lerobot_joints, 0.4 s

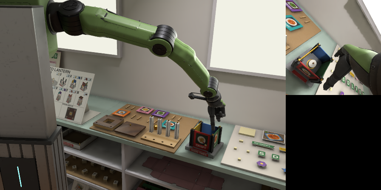R joints -56 76 50 16 90, 161 -764 147, -14 -17 -97, 90 -43 -6, 71, tips 15 -12 123, 16 103 125, 6 44 79, -10 40 66. Torso joints 805. Base. Camera -926 -471 685, 94 4 -35, 5 -100 1
{"j1.pos": -56.1, "j2.pos": 76.1, "j3.pos": 50.0, "j4.pos": 15.8, "j5.pos": 89.9, "grip.pos": 74, "thumb_x.pos": 14.8, "thumb_y.pos": -12.1, "thumb_z.pos": 123.0, "index_x.pos": 15.8, "index_y.pos": 103.2, "index_z.pos": 124.6, "middle_x.pos": 5.9, "middle_y.pos": 44.4, "middle_z.pos": 79.4, "ring_x.pos": -9.9, "ring_y.pos": 40.2, "ring_z.pos": 65.7, "t1.pos": 805.1, "forward.pos": 0.0, "left.pos": 0.0, "turn_left.pos": 0.0}

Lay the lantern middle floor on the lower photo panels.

{"j1.pos": -56.0, "j2.pos": 76.0, "j3.pos": 49.7, "j4.pos": 17.2, "j5.pos": 89.4, "grip.pos": 63, "thumb_x.pos": 14.8, "thumb_y.pos": -0.4, "thumb_z.pos": 124.9, "index_x.pos": 14.7, "index_y.pos": 96.2, "index_z.pos": 125.6, "middle_x.pos": 6.6, "middle_y.pos": 43.6, "middle_z.pos": 74.8, "ring_x.pos": -9.9, "ring_y.pos": 40.2, "ring_z.pos": 65.8, "t1.pos": 805.1, "forward.pos": 0.0, "left.pos": 0.0, "turn_left.pos": 0.0}
